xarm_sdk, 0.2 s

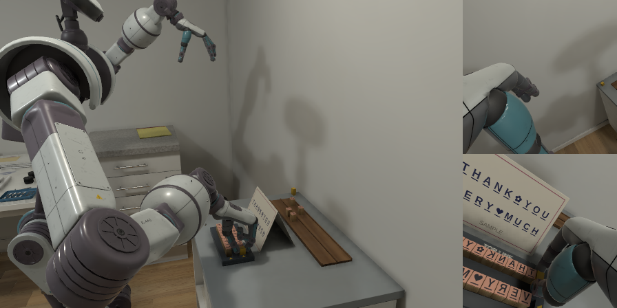R 493 -214 41, 4 0 -100, 99 -11 4, 2, tips 21 43 152, 24 74 154, 9 56 78. L 479 463 583, 0 0 -100, -100 0 0, 119, tips 21 14 152, 30 -130 154, 6 -130 154. Base. Camera 278 -1092 619, 20 93 -30, 97 -22 -3
right.set_servo_cartesian([493.0, -214.3, 40.5, 178.0, 0.0, 83.9])
right.set_gripper_position(12)
right.move_thumb(20.6, 42.9, 152.4)
right.move_index(23.9, 74.2, 154.4)
right.move_middle(8.7, 55.7, 78.2)
left.set_servo_cartesian([478.9, 462.7, 583.3, -180.0, -0.2, -90.1])
left.set_gripper_position(850)
left.move_thumb(21.4, 13.5, 151.9)
left.move_index(29.9, -129.6, 153.6)
left.move_middle(5.8, -130.1, 154.5)
base.move(0.0, 0.0, 0.0)

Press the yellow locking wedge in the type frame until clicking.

right.set_servo_cartesian([492.9, -214.3, 38.5, 178.3, 0.1, 83.9])
right.set_gripper_position(0)
right.move_thumb(23.4, 64.3, 144.4)
right.move_index(27.8, 52.0, 146.0)
right.move_middle(8.7, 55.7, 78.1)
left.set_servo_cartesian([480.2, 462.3, 583.6, -180.0, -0.2, -90.1])
base.move(-0.1, -0.2, 0.0)
